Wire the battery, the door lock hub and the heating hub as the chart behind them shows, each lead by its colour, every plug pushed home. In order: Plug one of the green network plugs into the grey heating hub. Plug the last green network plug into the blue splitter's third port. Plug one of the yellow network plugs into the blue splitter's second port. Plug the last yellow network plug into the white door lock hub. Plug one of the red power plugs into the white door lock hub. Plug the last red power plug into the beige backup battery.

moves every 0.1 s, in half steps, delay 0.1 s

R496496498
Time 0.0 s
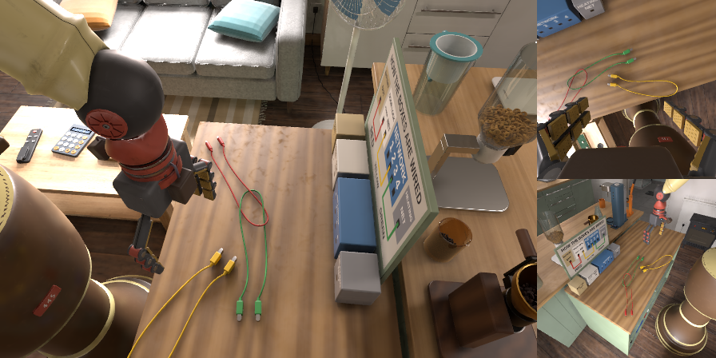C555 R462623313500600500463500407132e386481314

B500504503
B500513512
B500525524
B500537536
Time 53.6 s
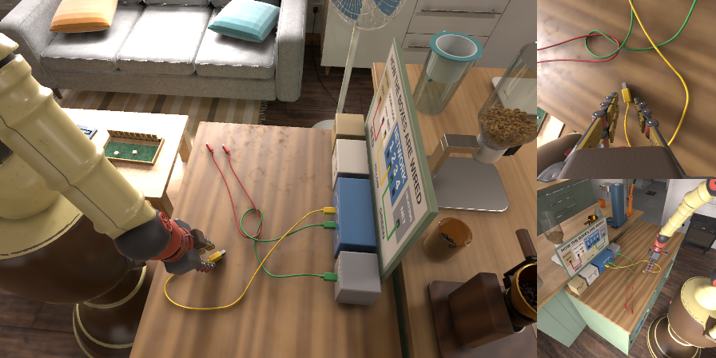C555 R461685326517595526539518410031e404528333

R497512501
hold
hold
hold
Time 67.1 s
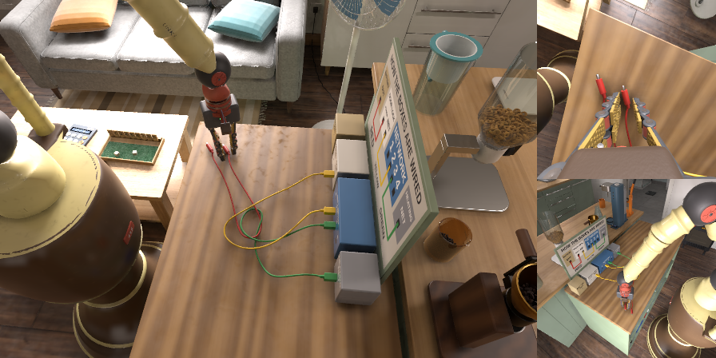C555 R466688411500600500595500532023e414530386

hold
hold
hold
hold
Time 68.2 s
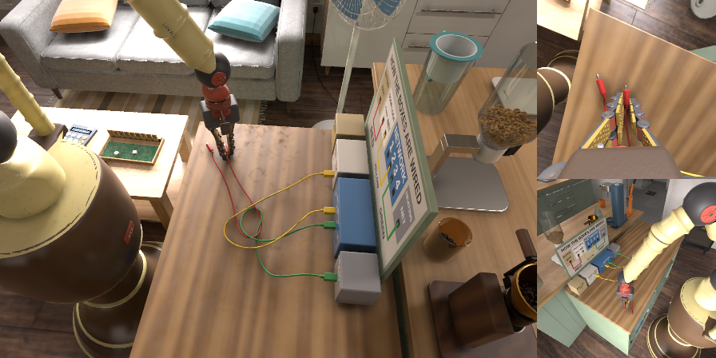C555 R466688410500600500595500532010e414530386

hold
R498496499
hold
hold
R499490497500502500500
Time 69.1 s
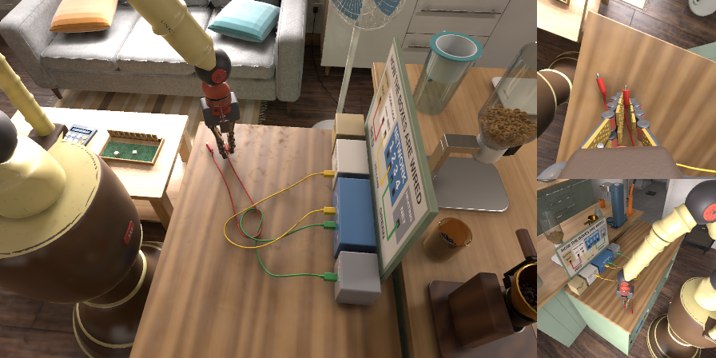C555 R468683410500600500597500526010e412528384

R533460492500542500500
R546466489500550500500
R553472488500556500500
R554476486500560500500
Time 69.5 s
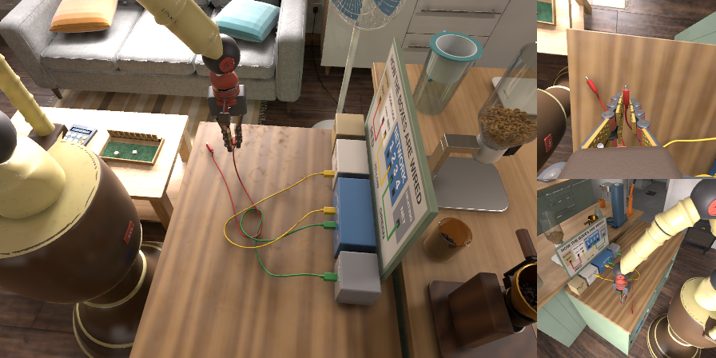C555 R475676408500600500600500495010e413527382

R555476487500560500500
R553476488501558498500
R553478488499558497500
R554480486499558497500
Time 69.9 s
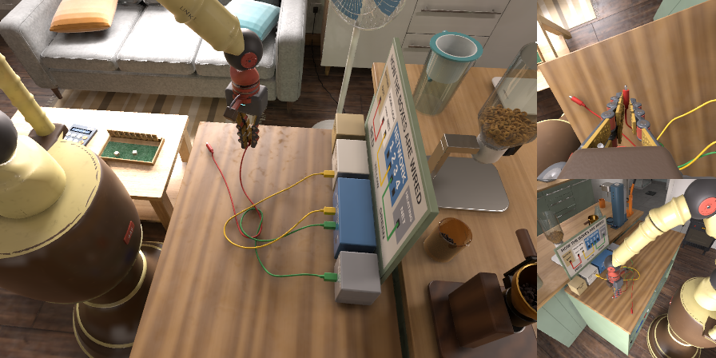C555 R487672406500600500589500454010e417529380

R553486488500558500500
R554494486500560500500
R554500486500560500500
R553504488501558498500
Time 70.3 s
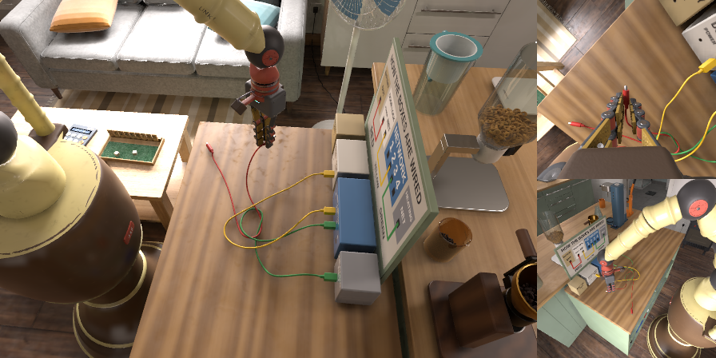C555 R499670403500600500562500422010e424533379

R553506488501558498500
R554506486499558497500
R554506486499558497500
R553506488501554498500
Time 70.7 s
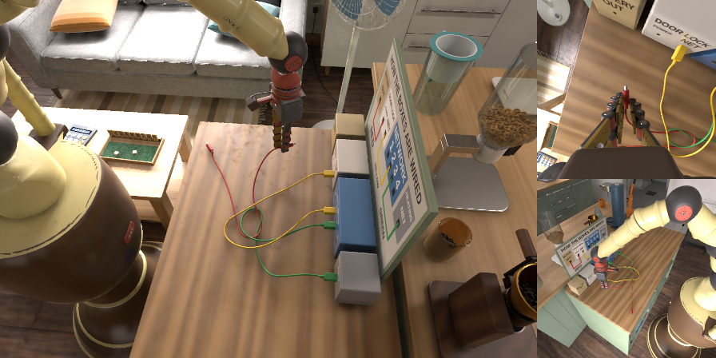C555 R510672401500600499525500403010e431538379

R552508490501548498500
R552512490500536500500
R551518492500524500500
R544520492501512498500
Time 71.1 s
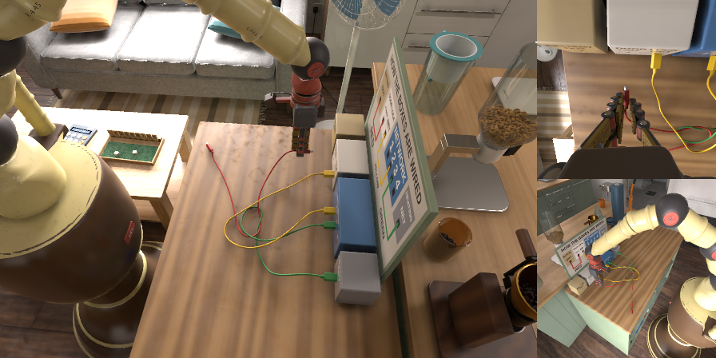C555 R521675399499600500494500400010e439546378

R537516493
R524510496
R514504498
R505500498
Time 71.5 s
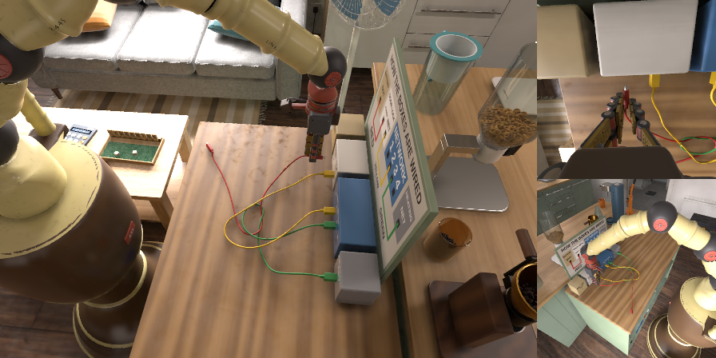C555 R529679398500600500491500400010e443550378

hold
hold
hold
R501496498
R505496498
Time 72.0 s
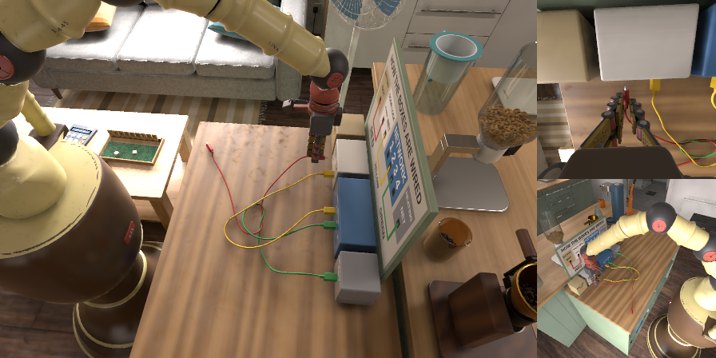C555 R529679398500600500491500400010e443551378

R508496497
R508496497
R508496497
R508496497
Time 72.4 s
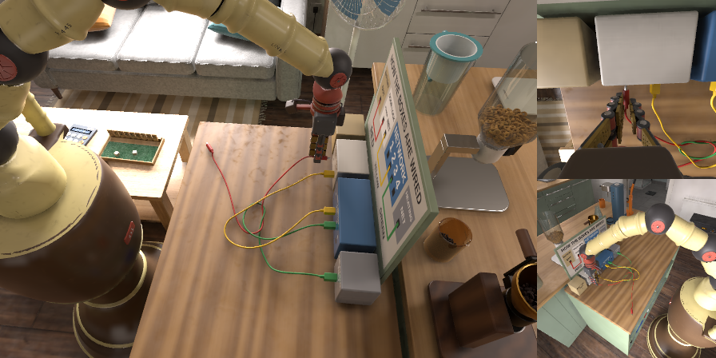C555 R531679398500600500491500400010e444552378

R510496498
R510496498
R510496498
R511496496
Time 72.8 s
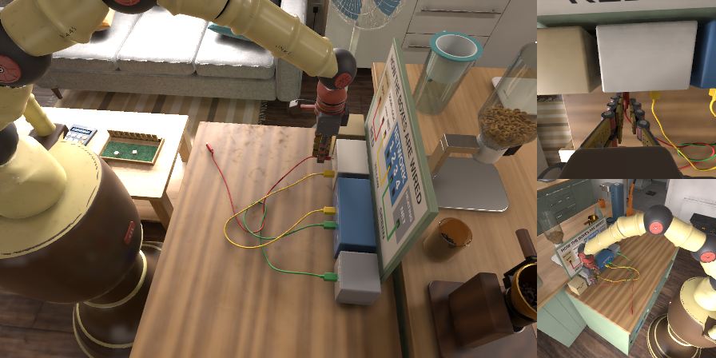C555 R533679398500600500491500400010e446554378

R512496497
R515496496
R515496496
R518496495
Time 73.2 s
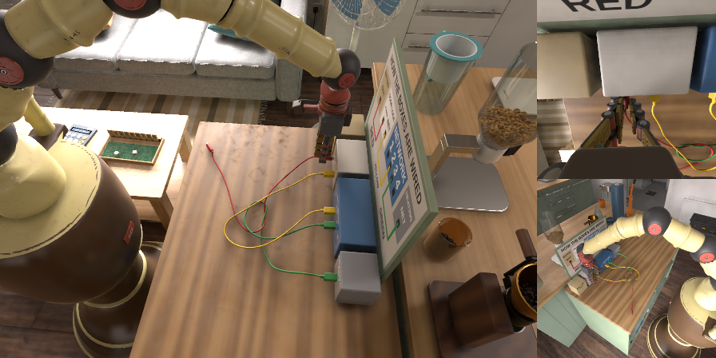C555 R535679398499600500491500400010e447556378

R518496495
R498496499501500498500
hold
hold
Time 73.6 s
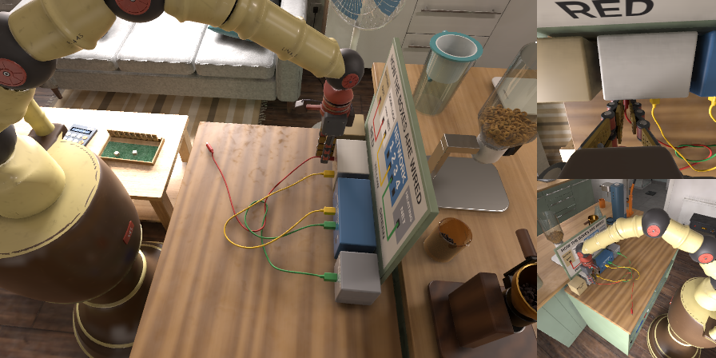C555 R536679398499600500491500400010e447556378

hold
R499496497
hold
R499496497499500497500
R496496498
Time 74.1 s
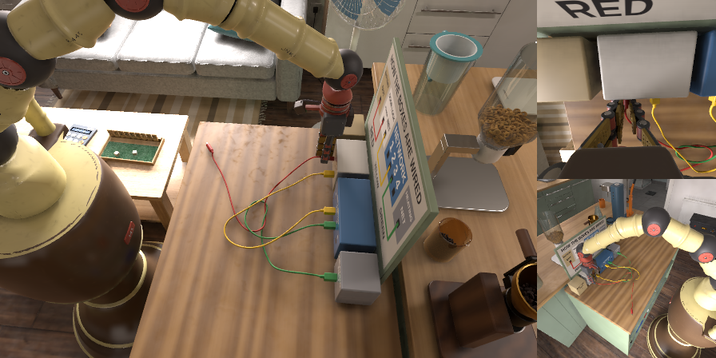C555 R536679398499600500491500400010e447555378

hold
R495494497
hold
hold
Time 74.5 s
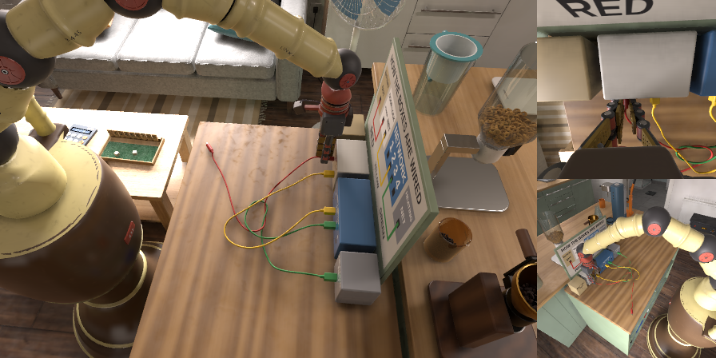C555 R536679398500600500491500400010e446555378

R496496498
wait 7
R496496498500500500515
R496496498500500500511
hold
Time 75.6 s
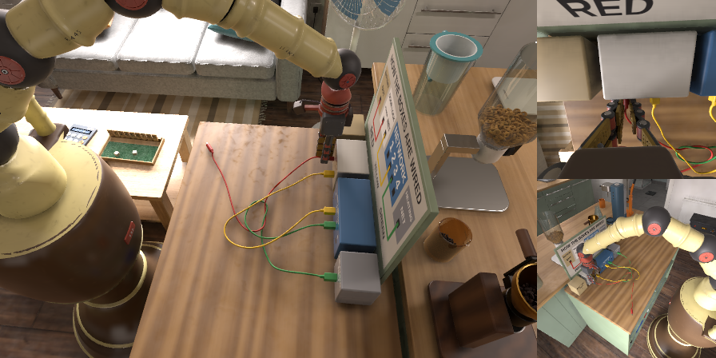C555 R536679398500600500491500400010e446555378

hold
hold
hold
hold
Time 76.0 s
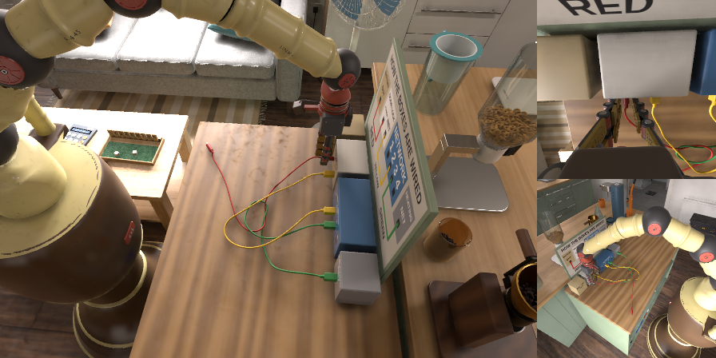C555 R535679398500600500491500400021e446555378

R496490498
R492480498
R478466500
R462460501
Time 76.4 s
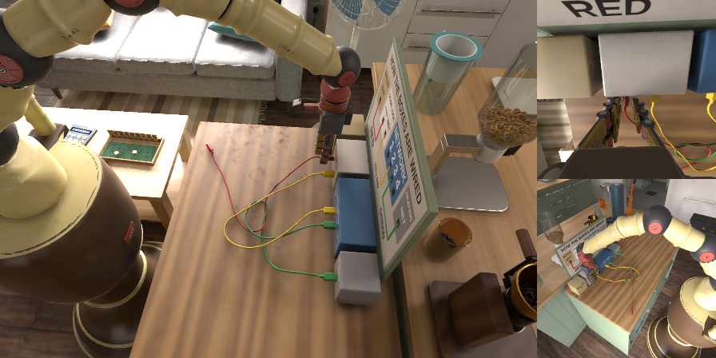C555 R534676398500600500491500400021e444552378

R442456505500492500500
R428462507500482500504
R422476509500468500500
R422488509499456502500
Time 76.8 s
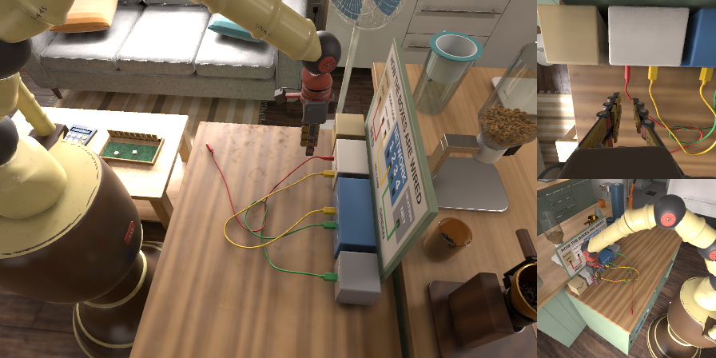C555 R521669400501600500503500400022e434541378

R426498510499448502500
R429502512501442503500
R430504510501440503500
R430504510499440502500
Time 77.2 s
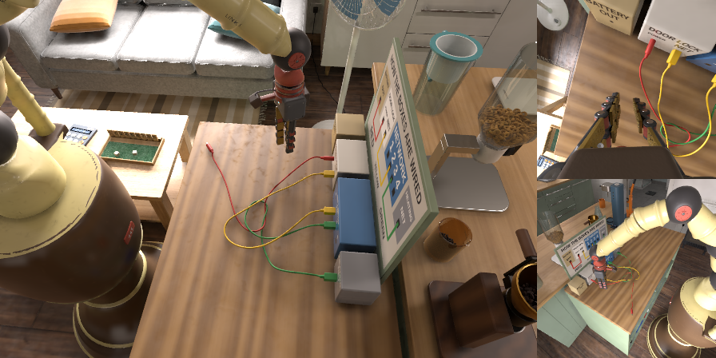C555 R506670402500600500542500409025e426535379

R429504512500442500500
R429504512500442500500
R429502510500442500500
R430502510499440502500
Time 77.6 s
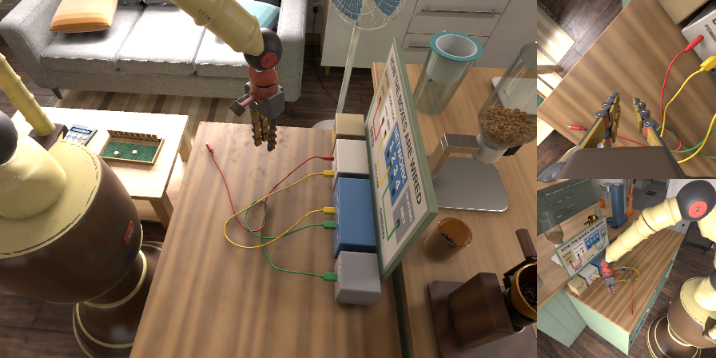C555 R492672405501600500576499434025e419530380

R430504510501440503500
R431504513501440503504
R430504510500442500500
R430502510500442500500
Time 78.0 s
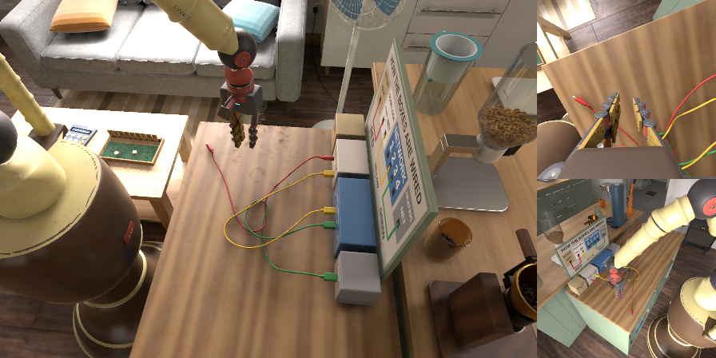C555 R478673408501600500596499472025e412527381

R430504510500440500500
R430506510502440501505
R432512511501444503500
R437516509499448502500
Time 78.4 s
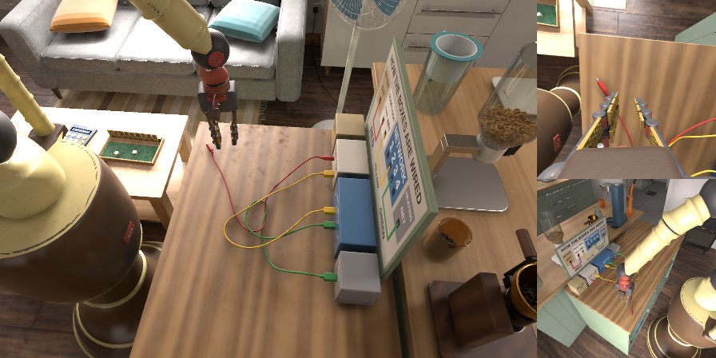C555 R464675411501600500599499514030e405524382

R443522508499454502500
R454524507500460500500
R467518504502472501500
R479512501502484501503
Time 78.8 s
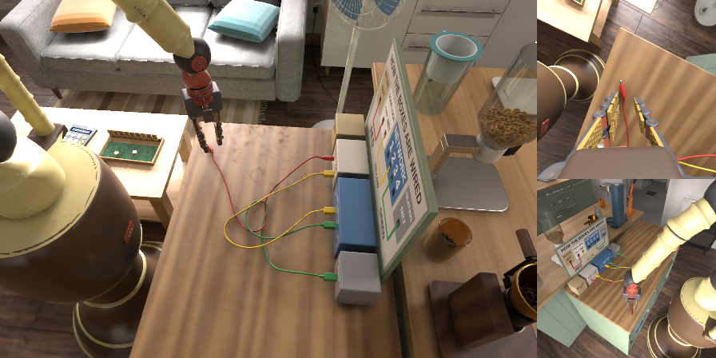C555 R455680412500600499591500541030e403524384

R489504499
R496500498500498500500
R498496499
R498496499500500500497
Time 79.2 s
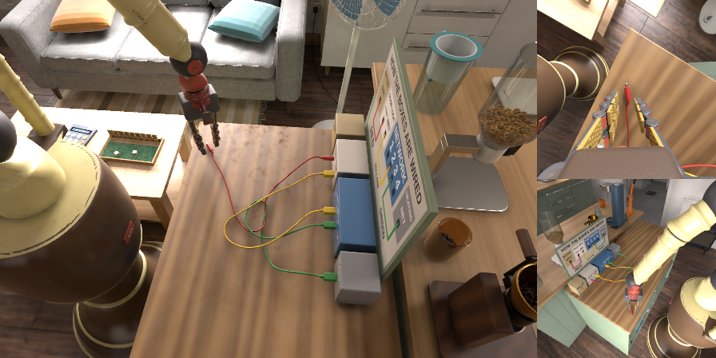C555 R454681413500600500590500544033e403525384

hold
hold
R499500497500504500491
R498504499500506500489
R498510499500506500500
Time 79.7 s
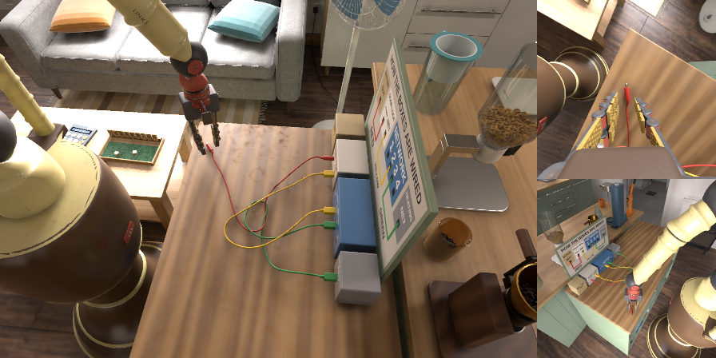C555 R454682413500600500591500542025e404525385

R498514499
R497516496501502498500
R496516498
R496512498
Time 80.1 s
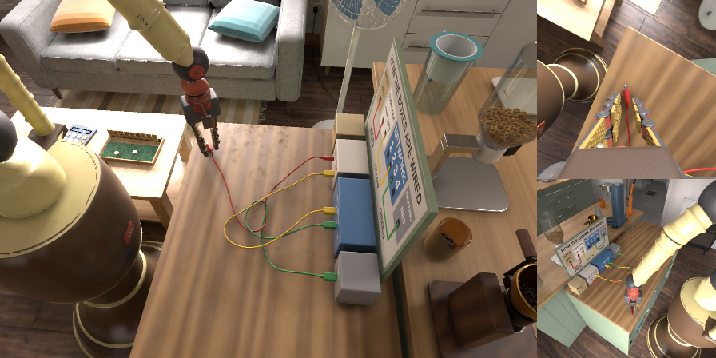C555 R454686413500600500592500540022e406527386

R498508499
R499504497
hold
hold
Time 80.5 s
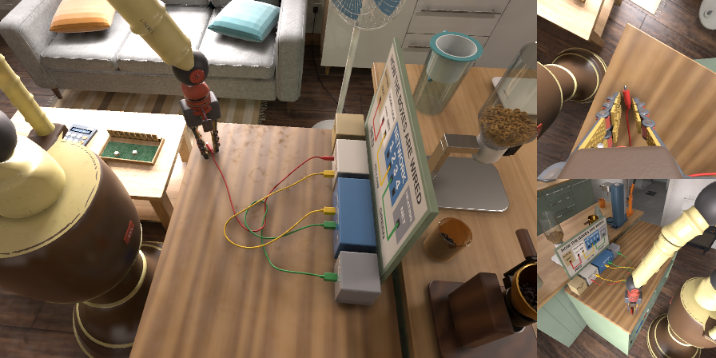C555 R454687413500600500592500540022e407528386

R498496499500500500478
hold
R498496499
hold
hold
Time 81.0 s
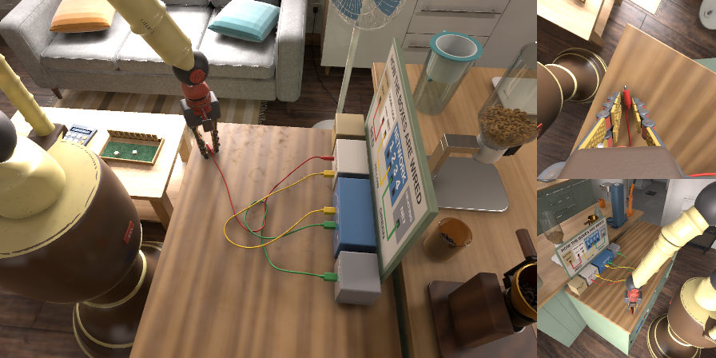C555 R454687413500600500592500540017e407528386

hold
hold
hold
hold
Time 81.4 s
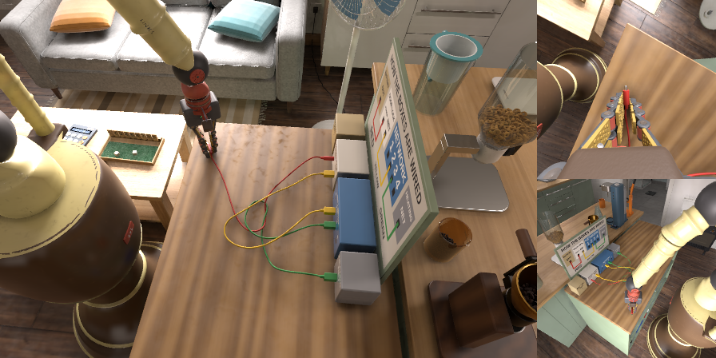C555 R454687413500600500592500540010e407528386

hold
R499490497500502500500
R503480499500506500500
R509466500500514500500
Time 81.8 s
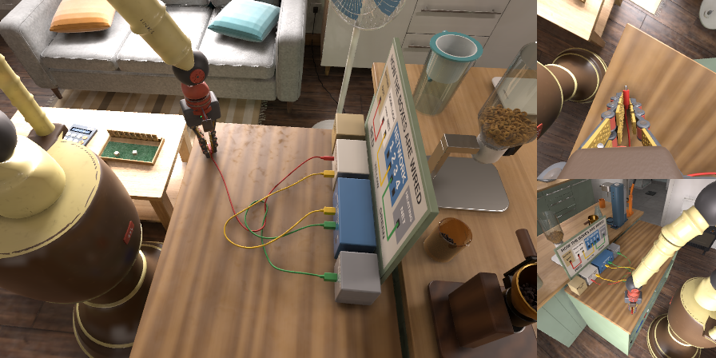C555 R454687413500600500592500539010e406527386

R517458502500522500500
R531456504500534500500
R547458505500544500500
R559466507500552500500
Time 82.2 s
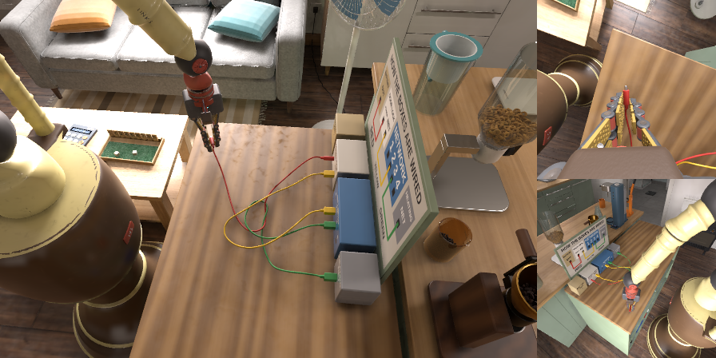C555 R459679413500600500598500521010e405525384

R565474508500558500500
R567476508500562500500
R567476508501562498500
R567476508501560498500
